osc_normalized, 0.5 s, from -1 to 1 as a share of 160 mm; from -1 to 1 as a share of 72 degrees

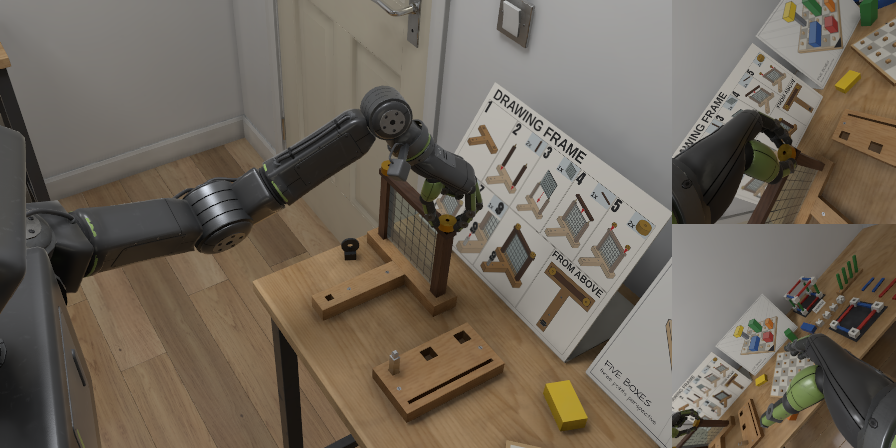R 470 -267 349, 46 81 -37, 78 -57 -27, 96, tips 15 -12 123, 21 106 124, 4 106 125, -13 107 122, -28 104 102. L 669 294 199, 0 0 -100, -93 37 0, 21, tips 16 -30 124, 24 -64 125, 6 -68 125, -10 -42 57, -22 -42 51. Base. Camera 199 -535 1052, 24 70 -68, 94 -33 -1

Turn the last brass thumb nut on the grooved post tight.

[0.000, 0.000, 0.000, 0.000, 0.000, 0.000, -1.00, 0.000, 0.000, 0.000, 0.000, 0.000, 0.000, 0.000, 0.000, 0.000, 0.000, 0.000, 0.000, 0.000, 0.000, 0.000, 0.003, 0.002, 0.003, 0.002, 0.004, 0.361, 0.34, 0.009, 0.094, 0.020, 0.007, -0.061, 0.013, -0.001, -0.076, 0.021, 0.008, 0.001, 0.000, 0.000, 0.000, 0.000, 0.000, 0.000, 0.000]
